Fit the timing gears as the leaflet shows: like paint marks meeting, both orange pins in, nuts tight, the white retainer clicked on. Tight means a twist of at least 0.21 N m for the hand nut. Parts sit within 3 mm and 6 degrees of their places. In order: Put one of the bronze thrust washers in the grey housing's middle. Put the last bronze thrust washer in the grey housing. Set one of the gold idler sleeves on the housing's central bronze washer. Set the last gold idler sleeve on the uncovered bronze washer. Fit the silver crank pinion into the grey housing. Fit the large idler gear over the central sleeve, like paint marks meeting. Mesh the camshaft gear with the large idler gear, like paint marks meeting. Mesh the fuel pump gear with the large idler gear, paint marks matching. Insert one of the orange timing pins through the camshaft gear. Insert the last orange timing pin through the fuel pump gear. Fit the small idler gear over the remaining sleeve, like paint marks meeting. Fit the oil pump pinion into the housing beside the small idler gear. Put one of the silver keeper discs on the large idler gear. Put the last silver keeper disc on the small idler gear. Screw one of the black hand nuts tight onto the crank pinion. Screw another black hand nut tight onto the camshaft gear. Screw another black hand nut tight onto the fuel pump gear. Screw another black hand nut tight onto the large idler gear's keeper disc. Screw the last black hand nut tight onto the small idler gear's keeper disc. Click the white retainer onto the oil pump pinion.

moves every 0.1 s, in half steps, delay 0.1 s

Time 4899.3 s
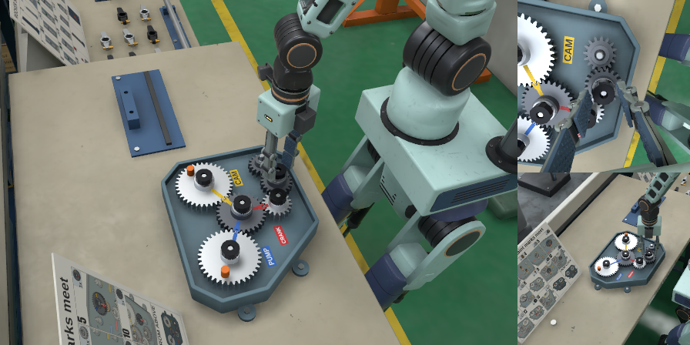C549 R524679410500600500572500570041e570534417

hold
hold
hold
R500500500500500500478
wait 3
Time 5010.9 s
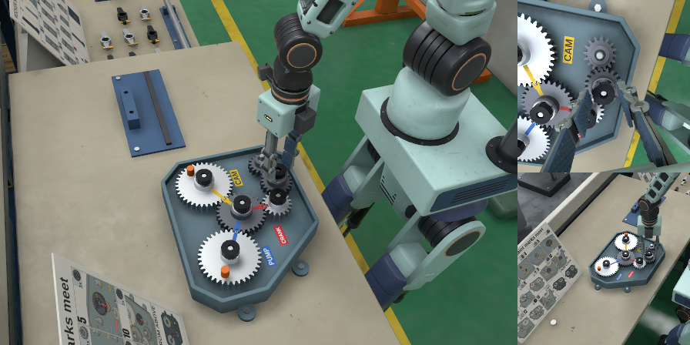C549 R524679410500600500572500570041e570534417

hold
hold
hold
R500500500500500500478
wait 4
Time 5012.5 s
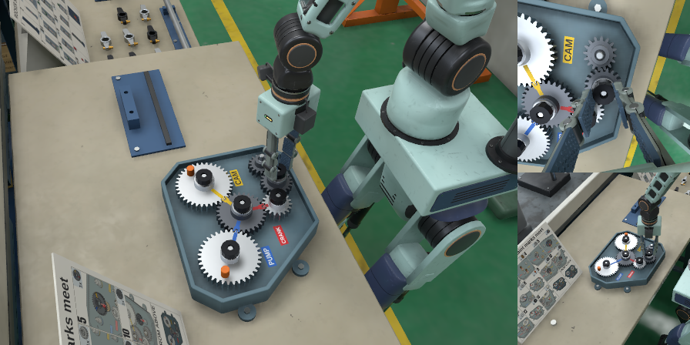C549 R524679410500600500572500570031e570534417

hold
hold
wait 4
R500500500500500500478
hold
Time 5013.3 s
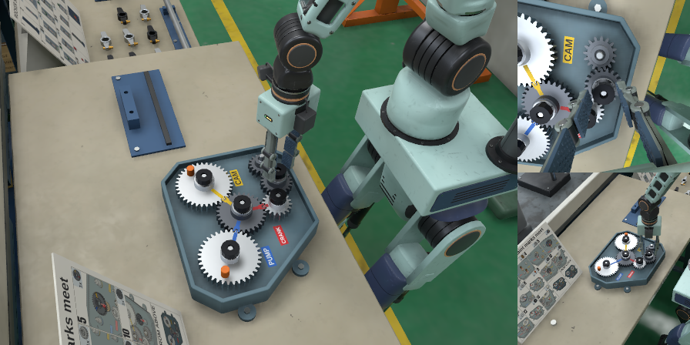C549 R524679410500600500572500570041e570534417

hold
hold
hold
hold
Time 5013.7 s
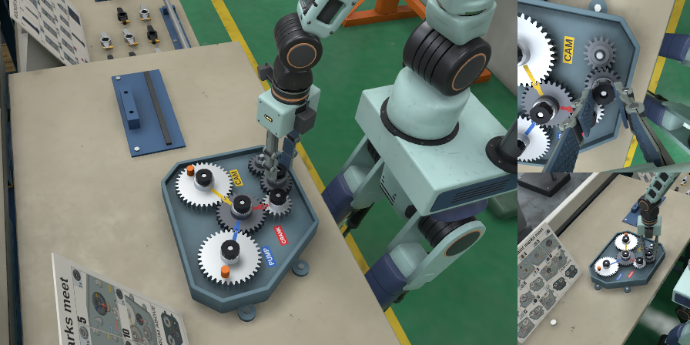C549 R524679410500600500572500570032e570534417

hold
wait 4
R500500500500500500514
R500500500500500500509
hold
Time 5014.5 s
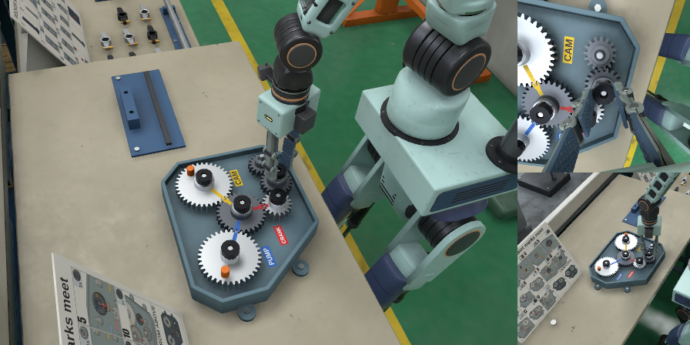C549 R524679410500600500572500570033e570534417

hold
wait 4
R500500500500500500478
hold
hold
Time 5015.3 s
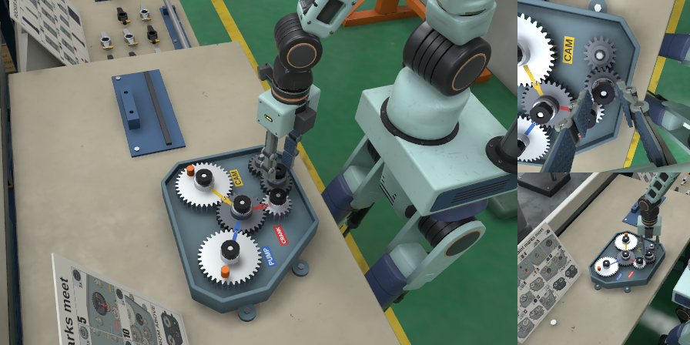C549 R524679410500600500572500570037e570534417

hold
hold
hold
hold
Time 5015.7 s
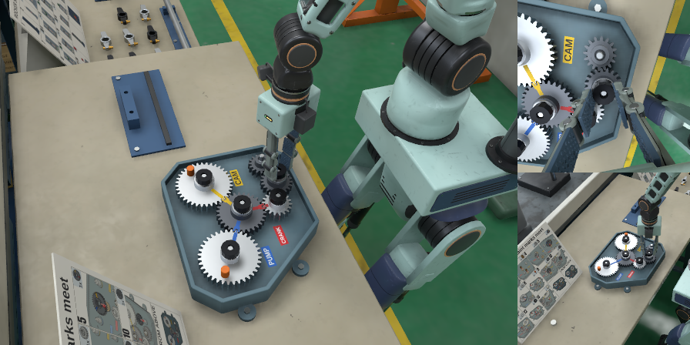C549 R524679410500600500572500570031e570534417

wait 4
R500500500500500500514
R500500500500500500509
hold
hold
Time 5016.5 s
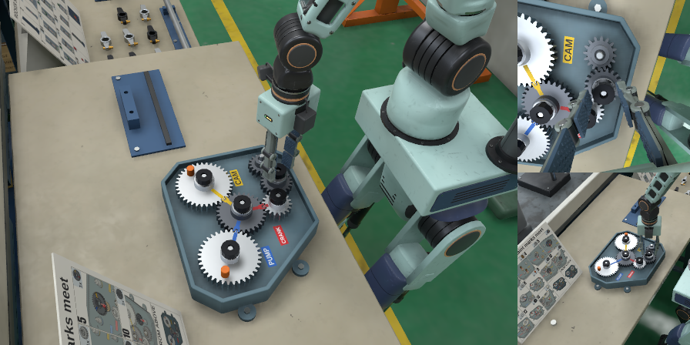C549 R524679410500600500572500570040e570534417

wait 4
R500500500500500500478
hold
hold
hold
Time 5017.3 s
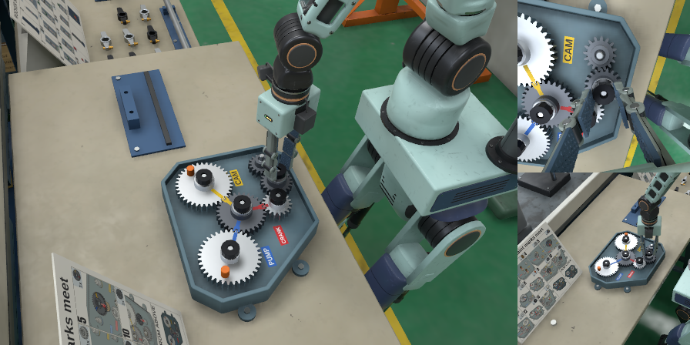C549 R524679410500600500572500570032e570534417

hold
hold
hold
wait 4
R500500500500500500515
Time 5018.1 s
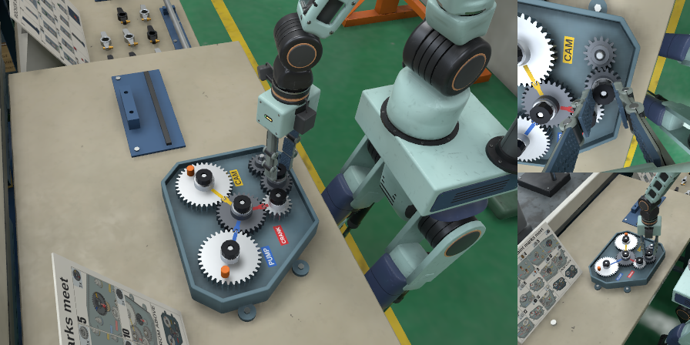C549 R524679410500600500572500570031e570534417

R500500500500500500509
hold
hold
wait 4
R500500500500500500478
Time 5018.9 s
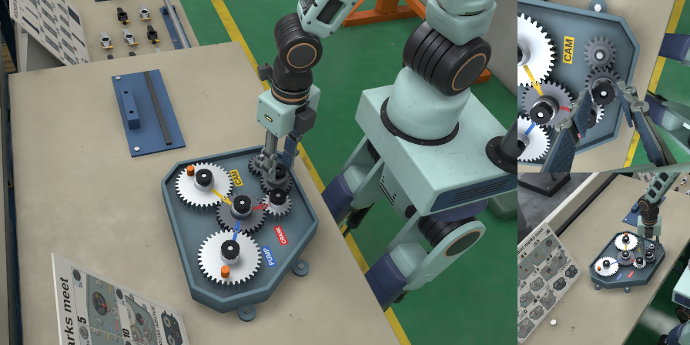C549 R524679410500600500572500570041e570534417

hold
hold
hold
hold
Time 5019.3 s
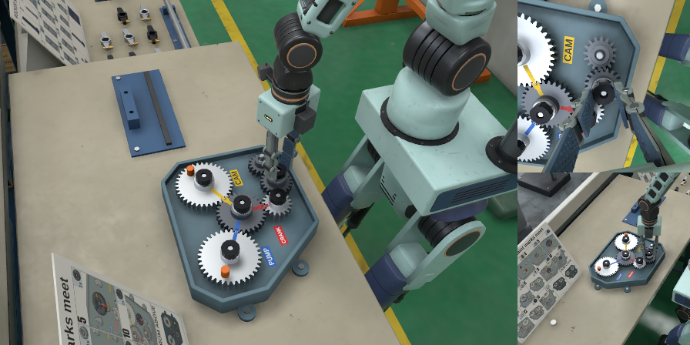C549 R524679410500600500572500570032e570534417

hold
hold
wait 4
R500500500500500500515
R500500500500500500509
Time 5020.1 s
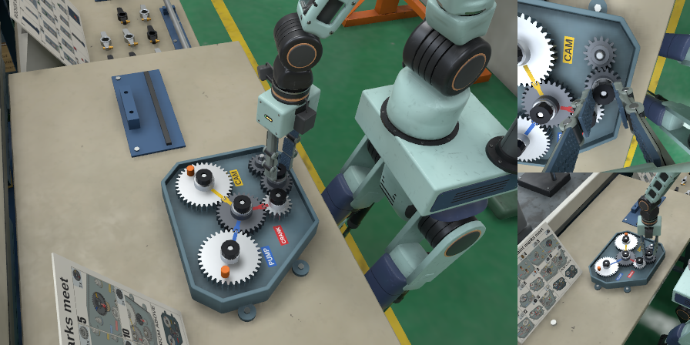C549 R524679410500600500572500570031e570534417

hold
hold
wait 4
R500500500500500500478
hold
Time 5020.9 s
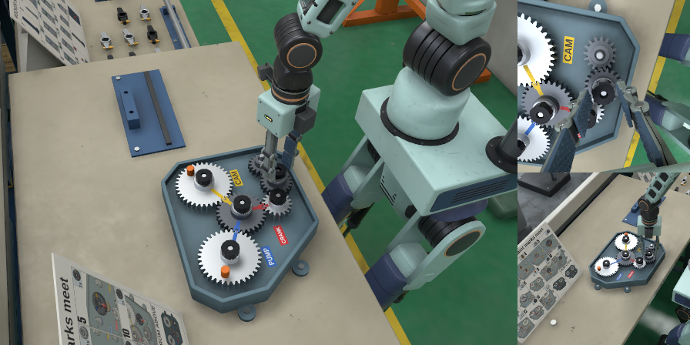C549 R524679410500600500572500570041e570534417

hold
hold
hold
hold
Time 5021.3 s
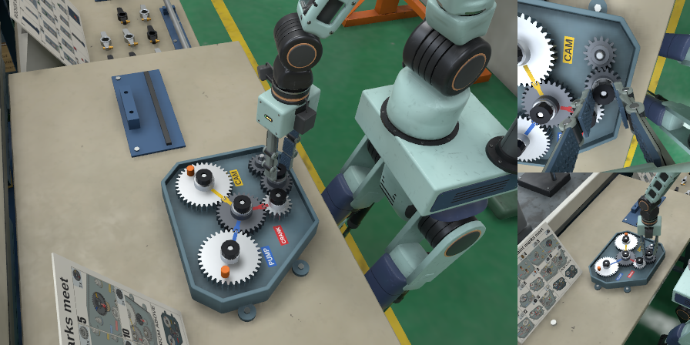C549 R524679410500600500572500570032e570534417

hold
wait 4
R500500500500500500515
R500500500500500500509
hold
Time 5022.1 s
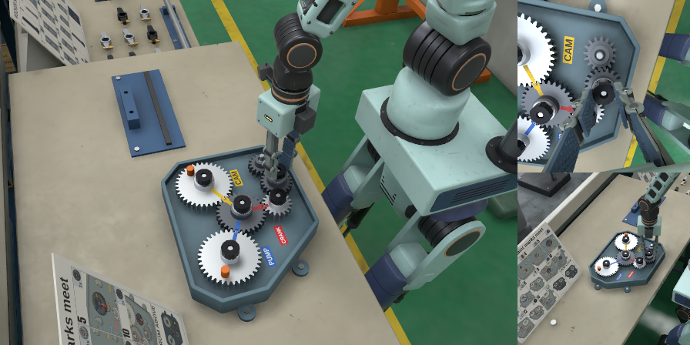C549 R524679410500600500572500570032e570534417

hold
hold
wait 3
R500500500500500500478
hold
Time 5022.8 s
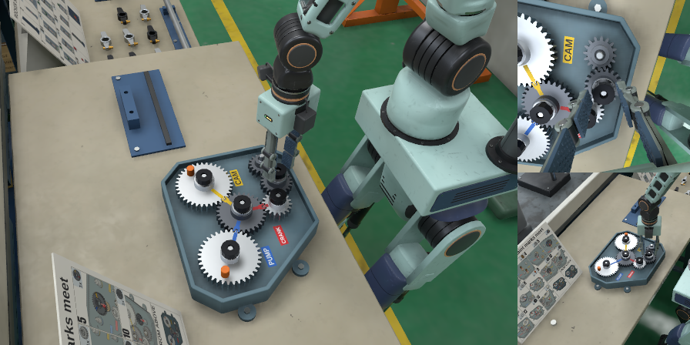C549 R524679410500600500572500570041e570534417

hold
hold
hold
hold
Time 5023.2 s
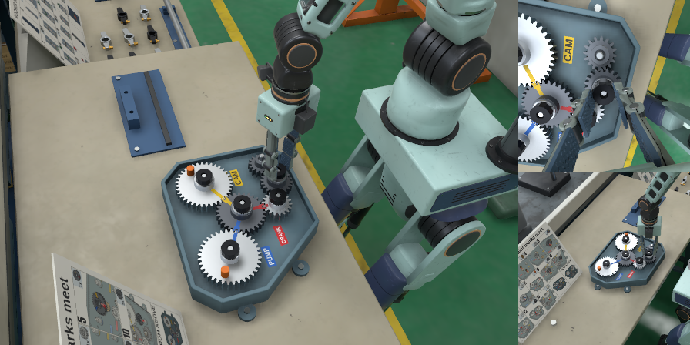C549 R524679410500600500572500570032e570534417

hold
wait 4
R500500500500500500515
R500500500500500500509
hold
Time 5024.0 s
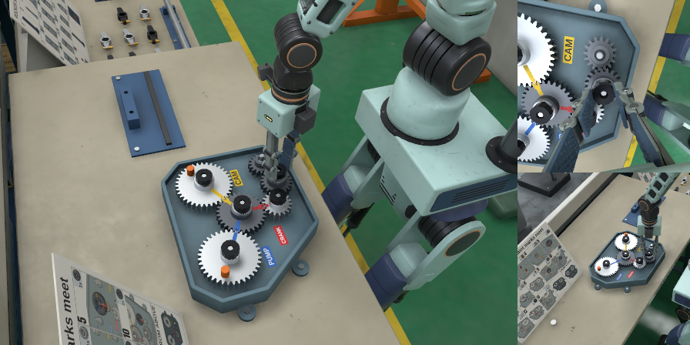C549 R524679410500600500572500570034e570534417

hold
hold
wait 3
R500500500500500500478
hold
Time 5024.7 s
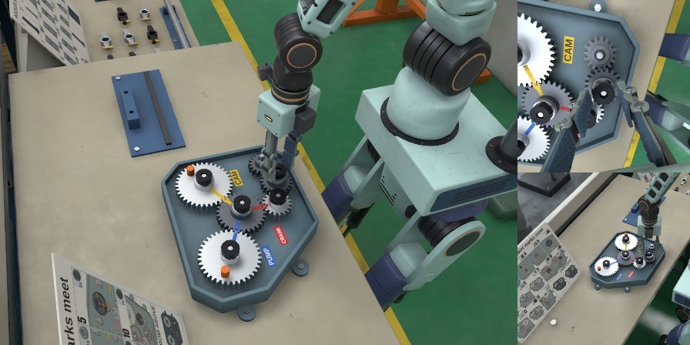C549 R524679410500600500572500570040e570534417

hold
hold
hold
hold
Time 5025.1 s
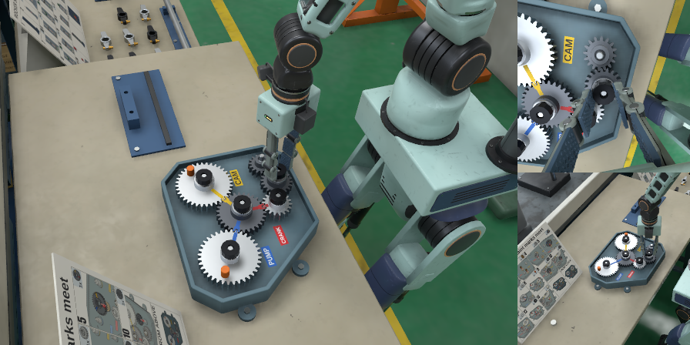C549 R524679410500600500572500570032e570534417

hold
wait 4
R500500500500500500514
R500500500500500500509
hold
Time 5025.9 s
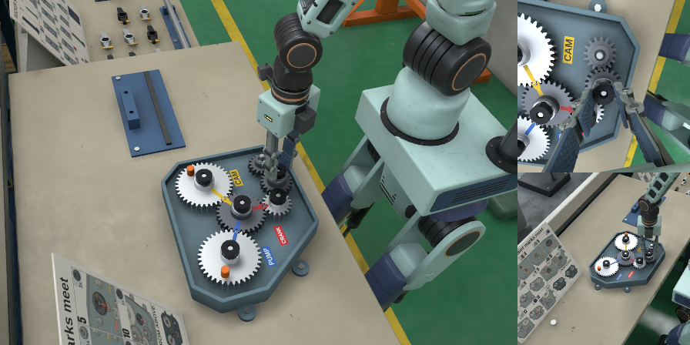C549 R524679410500600500572500570035e570534417

hold
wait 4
R500500500500500500478
hold
hold
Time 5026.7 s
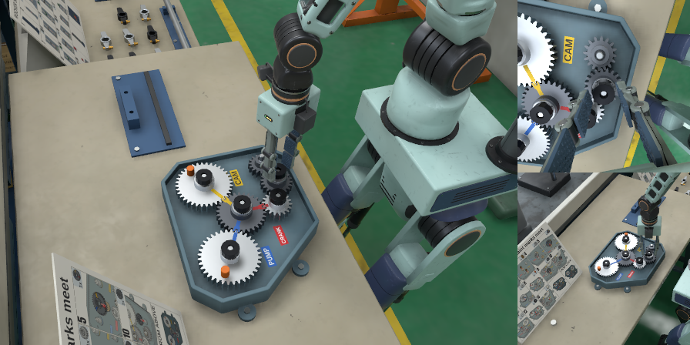C549 R524679410500600500572500570038e570534417

hold
hold
hold
hold
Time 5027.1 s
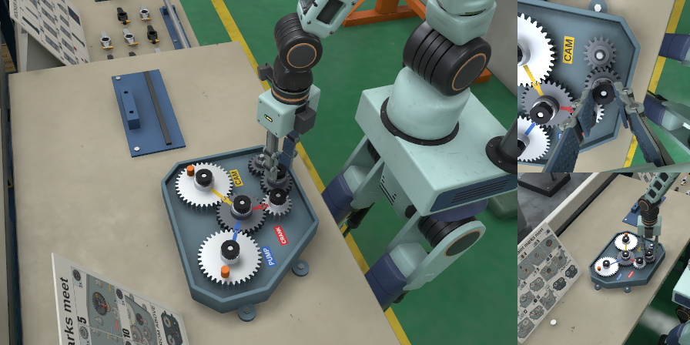C549 R524679410500600500572500570031e570534417

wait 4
R500500500500500500514
R500500500500500500509
hold
hold
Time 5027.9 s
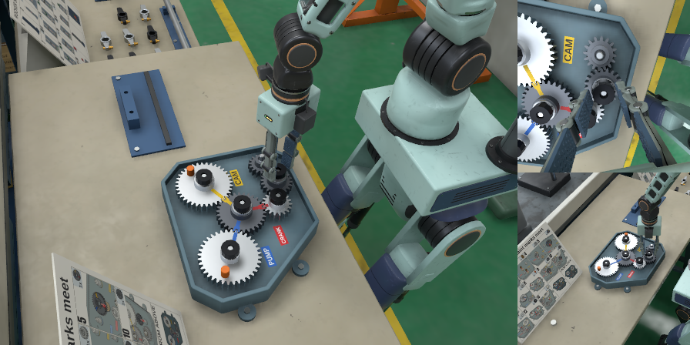C549 R524679410500600500572500570042e570534417

hold
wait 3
R500500500500500500478
hold
hold
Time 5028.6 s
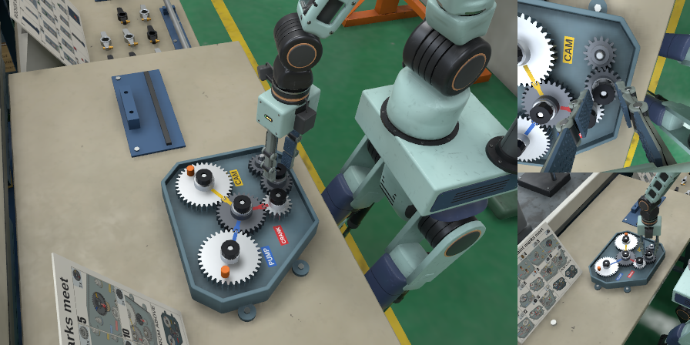C549 R524679410500600500572500570034e570534417

hold
hold
hold
hold
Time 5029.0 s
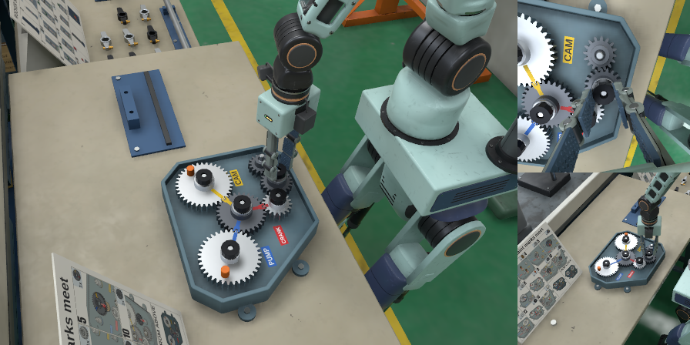C549 R524679410500600500572500570031e570534417

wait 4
R500500500500500500515
R500500500500500500509
hold
hold
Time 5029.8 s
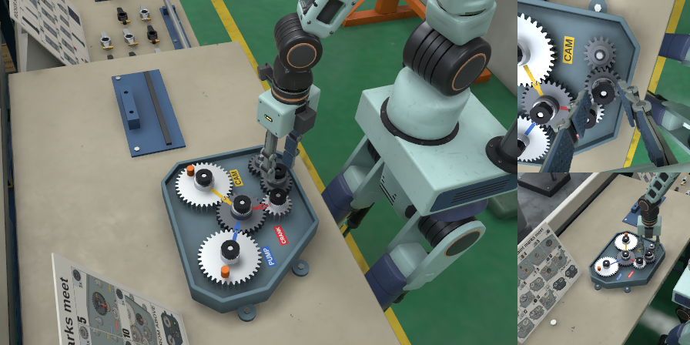C549 R524679410500600500572500570043e570534417

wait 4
R500500500500500500478
hold
hold
hold
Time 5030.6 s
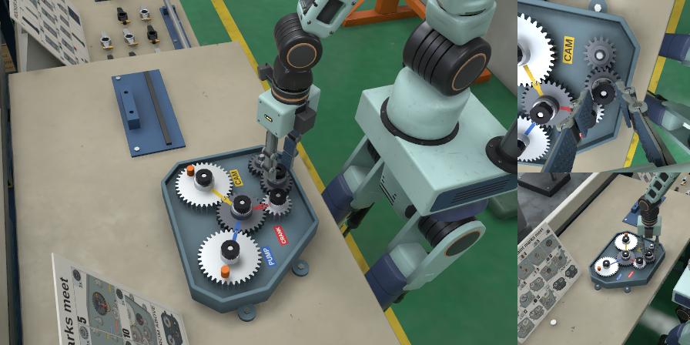C549 R524679410500600500572500570033e570534417

hold
hold
hold
hold
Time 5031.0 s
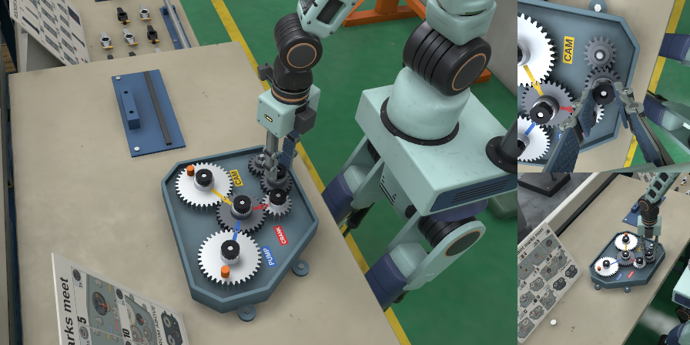C549 R524679410500600500572500570031e570534417

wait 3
R500500500500500500515
R500500500500500500509
hold
hold
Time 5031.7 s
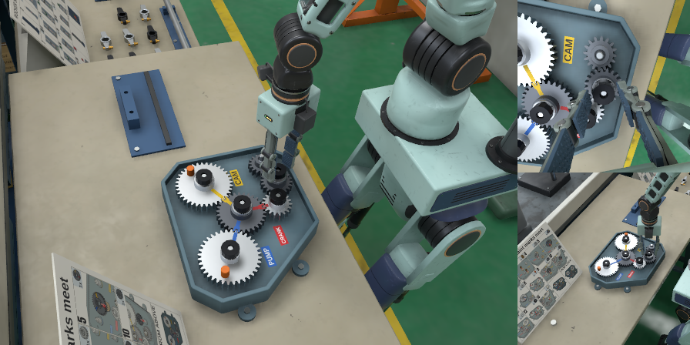C549 R524679410500600500572500570042e570534417

hold
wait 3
R500500500500500500478
hold
hold
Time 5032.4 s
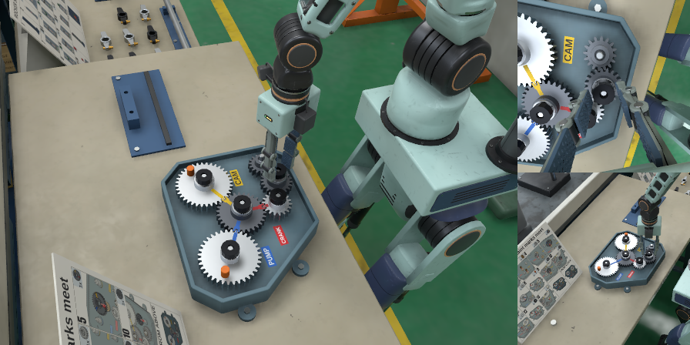C549 R524679410500600500572500570036e570534417

hold
hold
hold
hold
